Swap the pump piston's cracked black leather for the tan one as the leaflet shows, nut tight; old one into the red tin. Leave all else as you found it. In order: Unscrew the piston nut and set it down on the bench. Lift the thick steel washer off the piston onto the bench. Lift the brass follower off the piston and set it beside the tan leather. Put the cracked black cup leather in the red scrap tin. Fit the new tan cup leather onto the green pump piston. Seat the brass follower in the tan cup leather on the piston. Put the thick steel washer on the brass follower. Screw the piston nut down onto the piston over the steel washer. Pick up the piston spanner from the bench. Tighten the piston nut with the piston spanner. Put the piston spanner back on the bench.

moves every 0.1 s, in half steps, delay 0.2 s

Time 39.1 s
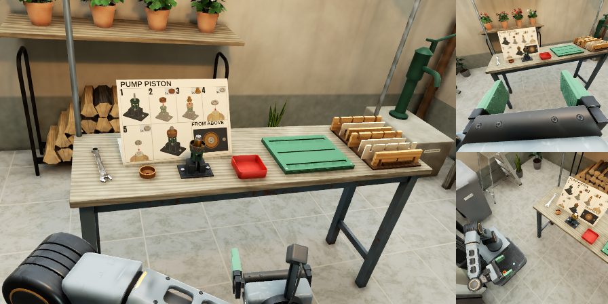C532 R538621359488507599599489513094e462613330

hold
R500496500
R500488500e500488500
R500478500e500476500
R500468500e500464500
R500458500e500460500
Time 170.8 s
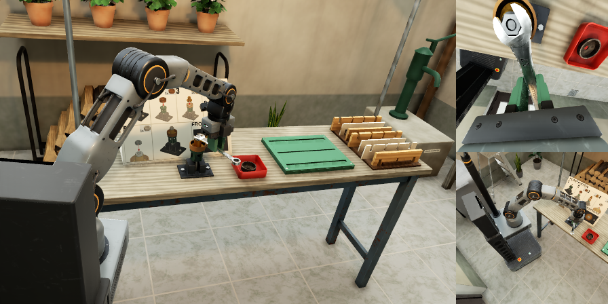C532 R514661507502600501579498561018e465578444

R466498481498544504500
R463498484499544506500
R461498485499544506500
R461498488499544506500
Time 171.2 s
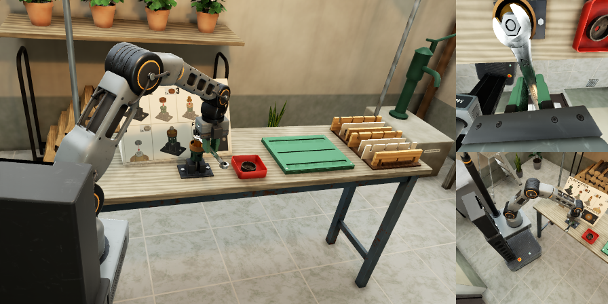C532 R510661504502600501592498538019e462575441

R460498490498544504500
R458498491499546503500
R455498494499546503500
R455498496499544506500
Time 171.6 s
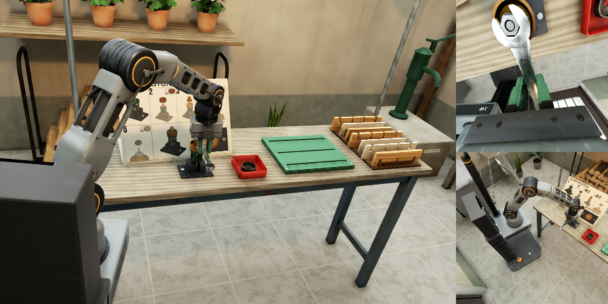C532 R505660503502600500599498513019e459573439

R454498499499544506500
R455498501499544506500
R463500503499532506500
hold
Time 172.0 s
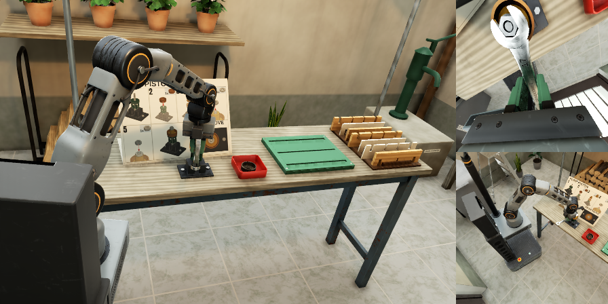C532 R500660502503600500600497491020e457572438

R475500502
hold
R478500503501508504500
R484500501499500506500
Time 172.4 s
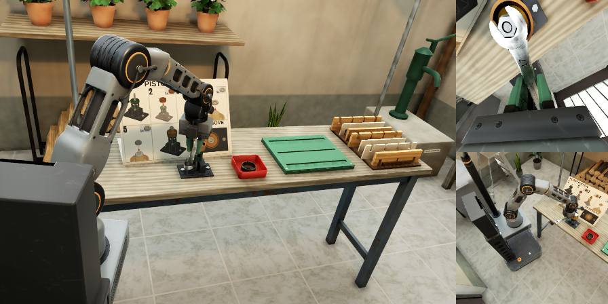C532 R499660502503600500598497481020e457572438

R488500500499494506500
R496500501501490504500
R501500502501490504500
R501498502499492503500
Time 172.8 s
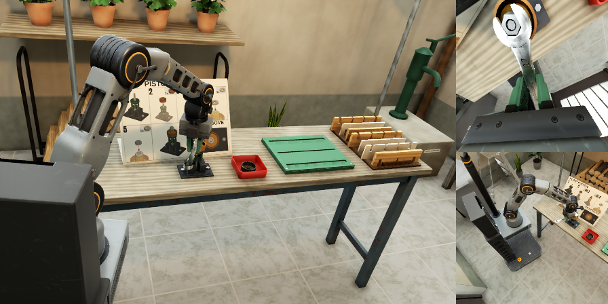C532 R499661502502600500599498488018e457572438

hold
R498500501
hold
R500500500
R502498489
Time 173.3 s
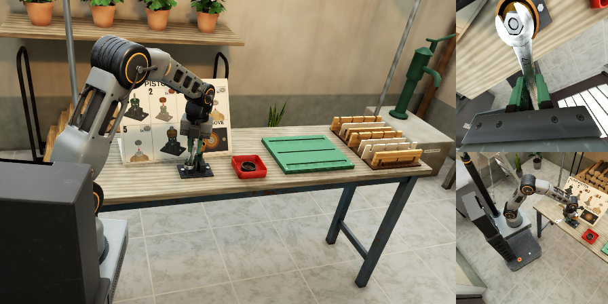C532 R499660502500600500600499491018e458572438

R505498478
R505498471
R502498475
R502486482
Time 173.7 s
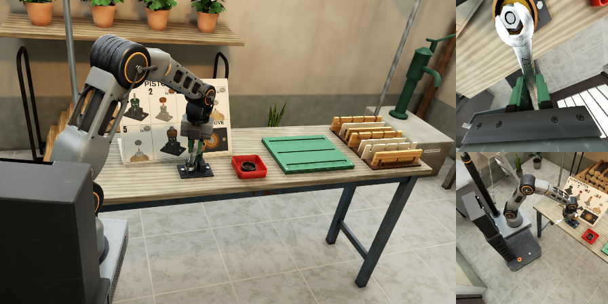C532 R499660500500600500600500491018e457571437

R503472486
R504464488
R503466491
R501478494
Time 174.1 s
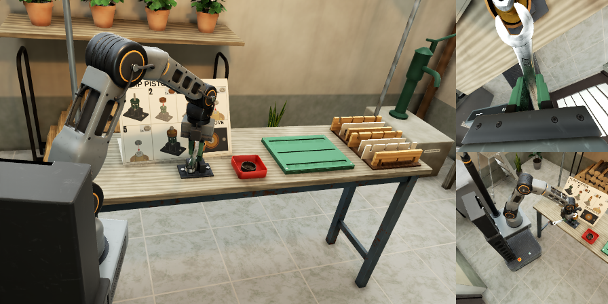C532 R500658495500600500600500491018e456569433

hold
R500498500
hold
R497496499500498500500
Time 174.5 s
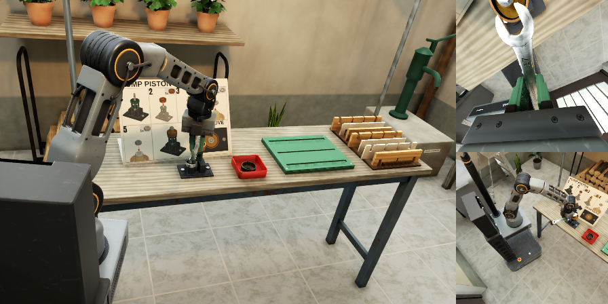C532 R501653494500600500600500491018e455568431

R484478498500492500500
R465458494500478500500
R437452488500448500500
R415460484500418500500
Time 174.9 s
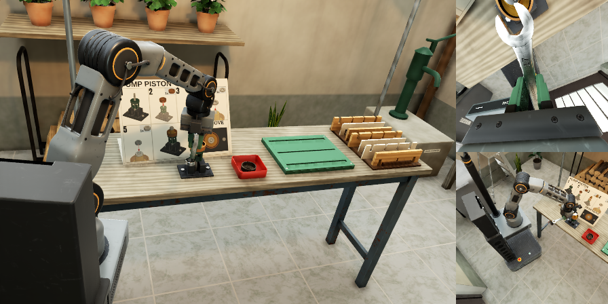C532 R498650494500600500600500496018e454567430

R402474485500402500500
R396484484498398501500
R394496488498398501500
R394502491499398503500
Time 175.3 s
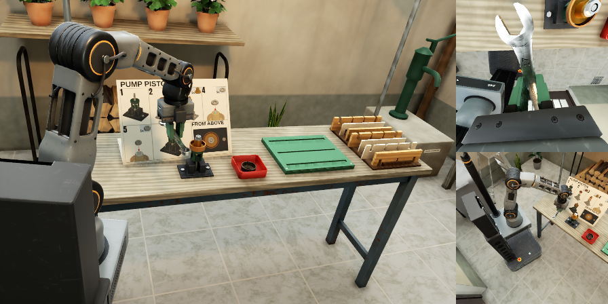C532 R477642491501600500579499561018e443562419

R394510495499398503500
R395518497498398501500
R397526500500398500500
R399532506501398502500
